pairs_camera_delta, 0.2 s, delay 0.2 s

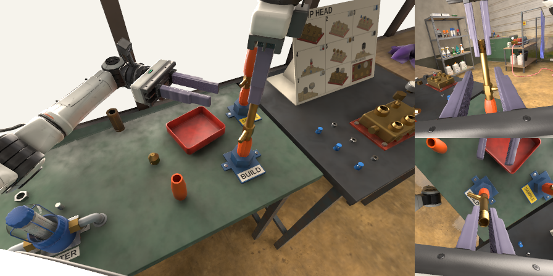R 99 -90 411, 0 64 77, 34 -72 60, 17. L 5 -100 462, 92 28 -27, -38 71 -60, 40. Base. Head 12 50. Camera 502, 0 -64 -77

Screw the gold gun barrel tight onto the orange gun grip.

R: position x=+0 y=+1 z=-1 rotation rx=-0.1 ry=+0.1 rz=+0.1 grip=+15 | L: position x=+0 y=+0 z=+0 rotation rx=+0.0 ry=+0.1 rz=-0.1 | base forward=+0 left=+0 turn_left=+0.0
